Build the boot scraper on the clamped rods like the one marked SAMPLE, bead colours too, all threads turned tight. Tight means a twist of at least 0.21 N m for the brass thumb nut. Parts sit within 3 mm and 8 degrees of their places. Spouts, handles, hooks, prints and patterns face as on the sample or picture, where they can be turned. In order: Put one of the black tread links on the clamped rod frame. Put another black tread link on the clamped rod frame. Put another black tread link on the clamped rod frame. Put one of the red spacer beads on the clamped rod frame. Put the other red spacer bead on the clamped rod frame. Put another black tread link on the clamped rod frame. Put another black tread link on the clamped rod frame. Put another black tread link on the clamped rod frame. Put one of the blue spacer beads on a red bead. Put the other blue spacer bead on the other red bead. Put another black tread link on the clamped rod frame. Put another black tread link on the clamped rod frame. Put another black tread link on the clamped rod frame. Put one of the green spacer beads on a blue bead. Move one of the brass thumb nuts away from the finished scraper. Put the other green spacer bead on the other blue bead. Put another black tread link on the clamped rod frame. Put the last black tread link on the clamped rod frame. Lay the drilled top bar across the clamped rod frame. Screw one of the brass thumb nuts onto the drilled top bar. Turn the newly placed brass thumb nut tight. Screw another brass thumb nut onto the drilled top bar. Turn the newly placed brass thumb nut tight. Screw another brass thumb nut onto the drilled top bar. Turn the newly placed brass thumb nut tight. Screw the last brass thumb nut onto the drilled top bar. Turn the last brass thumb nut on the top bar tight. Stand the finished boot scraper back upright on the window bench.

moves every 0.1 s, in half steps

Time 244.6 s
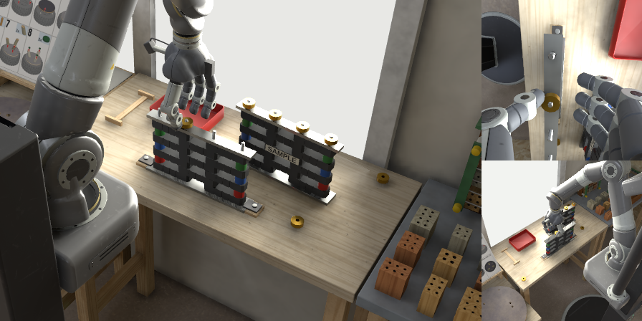C539 R484738583500600500551500586045t500462676i530530678m500531678r470531678e470600514

R546500566t500506499
R573498521t500507499e538520507
R571498475t500504500
R534498441t500501500
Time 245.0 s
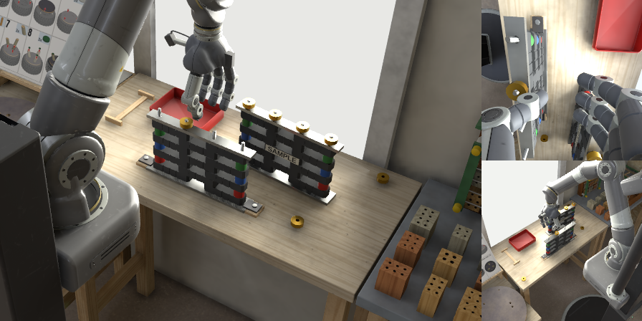C539 R496738588500600500551500586039t500468676i530530678m500531678r470531678e477604516

R488502429t500499500
R452502451
R437500484
R443500527
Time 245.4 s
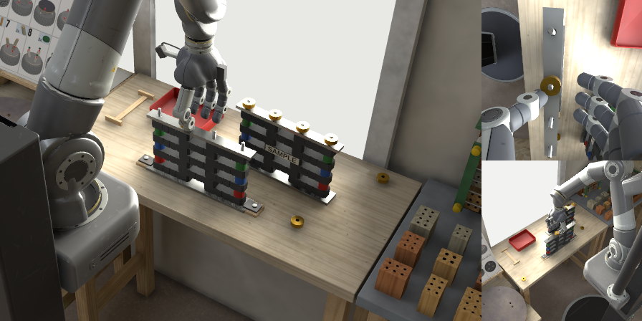C539 R489738577500600500551500586041t500466676i530530678m500531678r470531678e471599510

R463500564
R503498582t500505499
R544498574t500508499
R574498523t500508499
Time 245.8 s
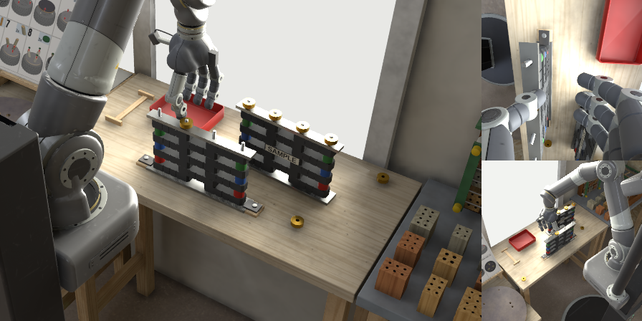C539 R488738591500600500551500586042t500466676i530530678m500531678r470531678e473604518

R573498471t500503500
R536498434t500499500
R491502423t500499500
R452502448
